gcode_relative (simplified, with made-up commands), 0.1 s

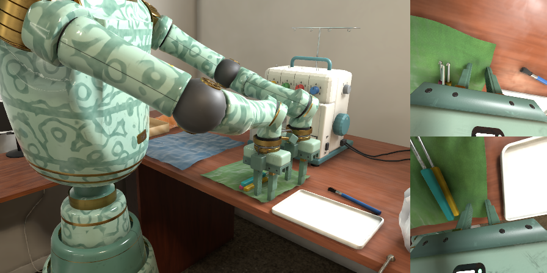R 464 31 13, 1 -1 -100, 84 -55 1, 29. L 546 141 13, 0 0 -100, 84 -55 0, 30. Base. Camera 459 -761 416, -18 93 -31, 98 19 0

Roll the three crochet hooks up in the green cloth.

T1 G91 G1 X0.0 Y0.0 Z0.0 A0.0 B0.0 C0.0 S29.3
